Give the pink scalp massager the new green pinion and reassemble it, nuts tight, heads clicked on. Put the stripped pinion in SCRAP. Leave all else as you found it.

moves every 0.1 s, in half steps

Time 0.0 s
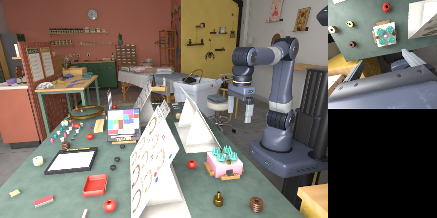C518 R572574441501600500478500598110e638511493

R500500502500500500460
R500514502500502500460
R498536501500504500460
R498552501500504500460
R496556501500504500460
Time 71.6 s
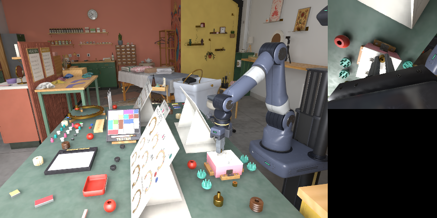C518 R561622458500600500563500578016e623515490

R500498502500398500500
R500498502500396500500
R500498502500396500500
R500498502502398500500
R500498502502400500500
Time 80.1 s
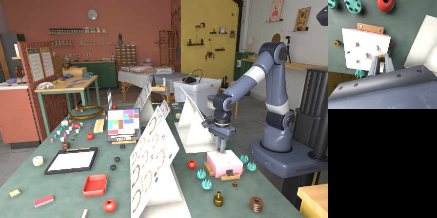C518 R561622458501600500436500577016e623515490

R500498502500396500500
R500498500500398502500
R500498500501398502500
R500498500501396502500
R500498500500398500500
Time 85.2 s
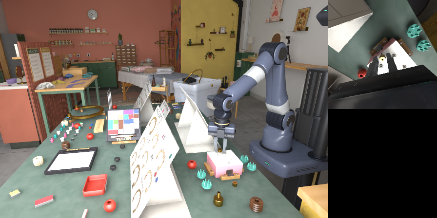C518 R561622458500600499594500467025e624515490

R502500500500596500500
R502500500500560500500
R502500500500520500500
R500498502
hold
hold
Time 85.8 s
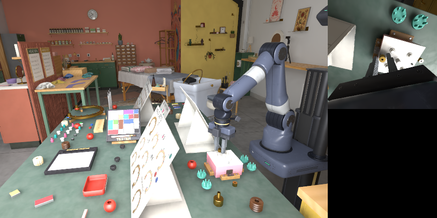C518 R561622458500600500563500422025e624515490

hold
R502500500500500502474
hold
hold
hold
R500498502500476500500
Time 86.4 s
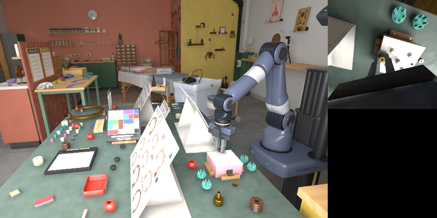C518 R561622458499600500563500422016e624515490

R500498502500432500500
R500498502500400500500
R500498502500392500500
R500498502502392500500
R500498502502390500500
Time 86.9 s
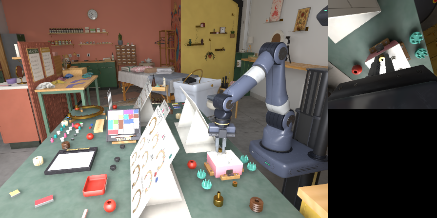C518 R561622458500600499600500497016e624515490

R500498502502390500500
R500498502502392500500
R500498502502392500500
R500498502502388500500
R500498502502388500500
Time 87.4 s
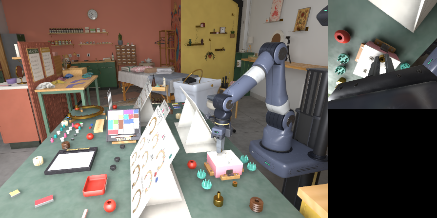C518 R561622458501600500552500585016e623515490

R500498502502390500500
R500498502502390500500
R500498502502388500500
R500498502502392500500
R500498502502390500500
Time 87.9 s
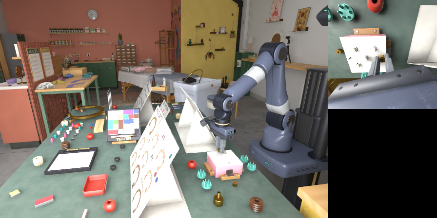C518 R561622458501600500452500588016e623515490

R500498502502390500500
R500498502500388502500
R500498502500392502500
R500498500502392500500
R500498500502392500500
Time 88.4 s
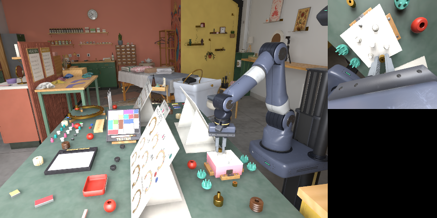C518 R561622458500600500400500502016e624515490

R500498500500390502500
R500498500500390502500
R500498500500390500500
R500498500500392500500
R500498500500392500500
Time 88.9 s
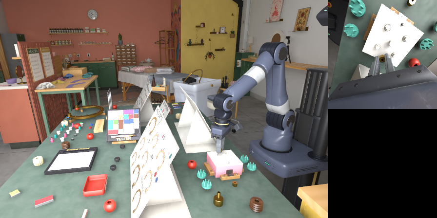C518 R561622458500600500439500421016e624515490

R500498500500392500500
R500498500500390502500
R500498500500414502500
R500498502500460500500
hold
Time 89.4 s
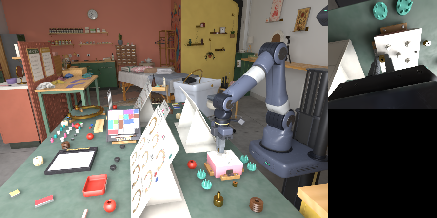C518 R561622458500600499525499403016e624515490

hold
R500498500500502502510
hold
R502498500500500500500
R501500502
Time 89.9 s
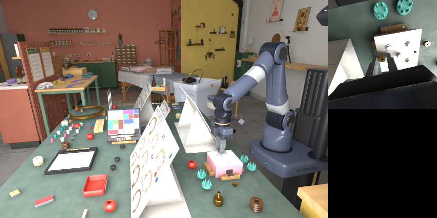C518 R561622458500600499525500403026e624515490

R501500502500508500500
R501500502500544500500
R501498502500582500500
R500498502500598500500
R500500500500602500500
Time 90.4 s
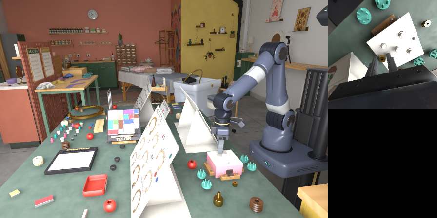C518 R561622458500600500484500401026e624515490

R502500500500602500500
R501498502500602502500
R501498502498604501500
R500500502498604500500
R500500502500602500500
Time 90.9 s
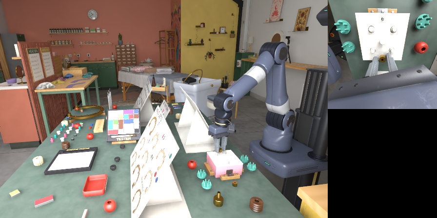C518 R561622458500600500405500468026e624515490

R502500500500602500500
R502498500498602500500
R500498502498602500500
R500498502500602500500
R501500502500604500500
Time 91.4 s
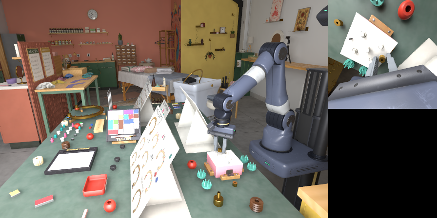C518 R561622458500600500420500561026e624515490

R502500500500602500500
R502500500498604500500
R502498500498602500500
R501498502500602500500
R500498502500602500500
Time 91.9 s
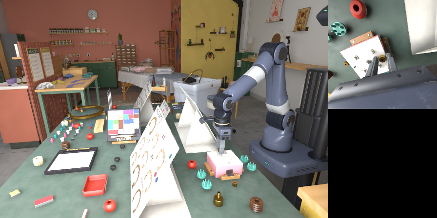C518 R561622458501600500505500600026e624515490

R500500500500602502500
R500500500500604502500
R501498502498602500500
R501498502498600500500
R501500502500602500500
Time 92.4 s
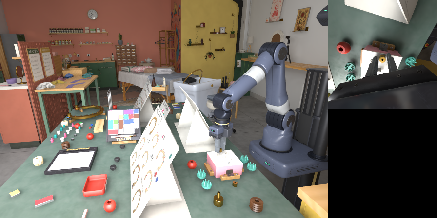C518 R561622458500600500580500559026e624515490

R500500500500602500500
R500500500500604500500
R502498500500602502500
R501498502500602502500
R501498502498602500500
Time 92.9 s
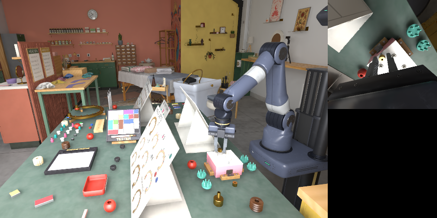C518 R561622458500600500591500458026e624515490

R500500502498596500500
R500500502500558500500
R500500500500520500500
hold
R502498500500500500500
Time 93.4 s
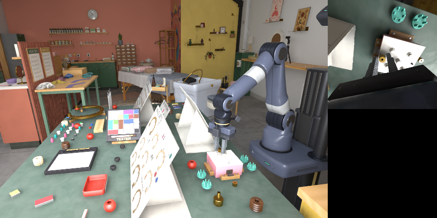C518 R561622458500600499562500422026e624515490

R501498502
R501498502500500500474
hold
hold
hold
R500500502500492500500
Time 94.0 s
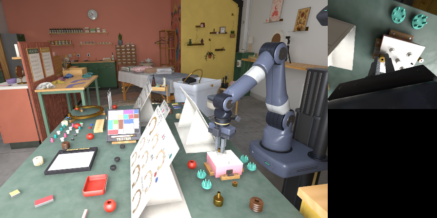C518 R561622458500600500562500422016e624515490

R500500502500454500500
R500500502500414500500
R500498502500394500500
R500498502500392500500
R500498502500392500500
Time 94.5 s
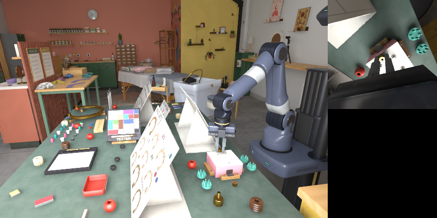C518 R561622458500600499597500476016e624515490

R500498502500392500500
R500498502500392500500
R500498502502394500500
R500498502502392500500
R500498502500392500500
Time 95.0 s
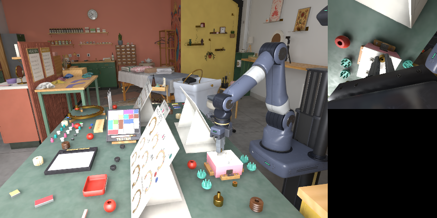C518 R561622458501600500564500577016e624515490

R500498502500390500500
R500498502502392500500
R500496502500394500500
R500496502500394500500
R500496502501392502500
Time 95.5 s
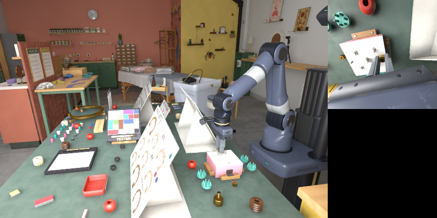C518 R561622458501600500477500597016e624515490

R500496502500390502500
R500496502500392500500
R500496502502392500500
R500496502502392500500
R500498500500390500500
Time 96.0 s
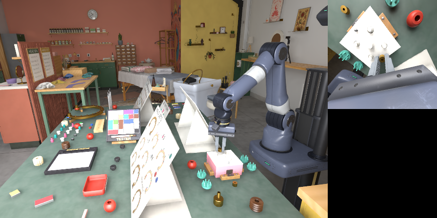C518 R561621458500600501404500529016e624515490

R500498500500392500500
R500498502500400502500
R501500502500440502500
R501500502500480500500
hold
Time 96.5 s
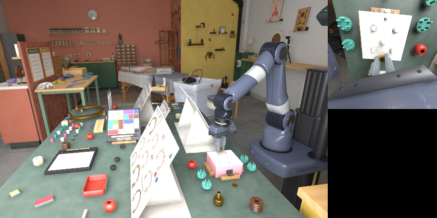C518 R561621458499600500412499452016e624515490

hold
R502480500500502500500
R505462503500508500500
R511470507500520500500
R514486510500530500500
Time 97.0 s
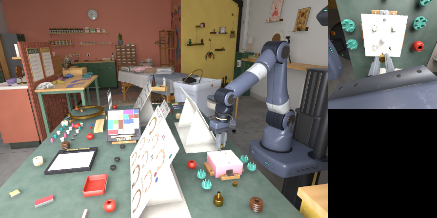C518 R562616458499600500409500459016e627514492

R516496510500534500500
R518498511500536500500
R518500509500536500500
R518498509500536500500
R518498511500536500500
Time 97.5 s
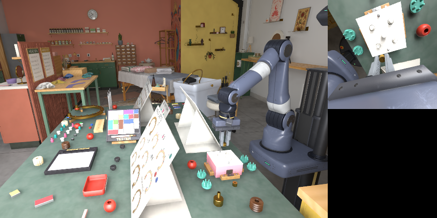C518 R567615461500600501400500492016e631512494

R516500510500536500500
R516500510498536500500
R518498511498536500500
R518498511500536500500
R516500508500536500500
